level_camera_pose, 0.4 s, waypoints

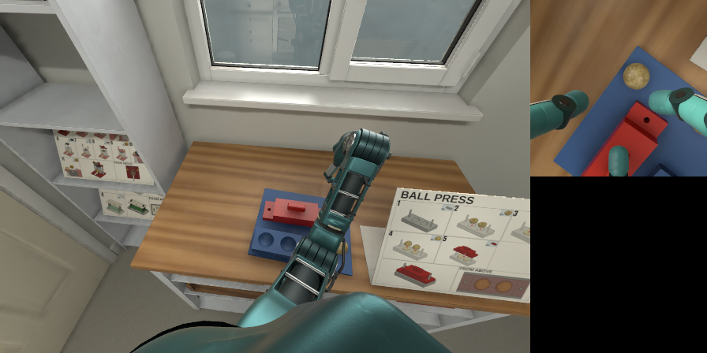R 239 498 449, 13 97 22, -10 23 -97, 58, tips 0 -37 153, 32 19 152, -32 19 153. Base. Head -45 49. Camera 688, 0 75 66, 100 0 0
R560624362513597522490523403058t500500500i500500500m500500500 B500500500 E500500

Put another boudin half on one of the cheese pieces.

R566658362500600499466499406058 E501500
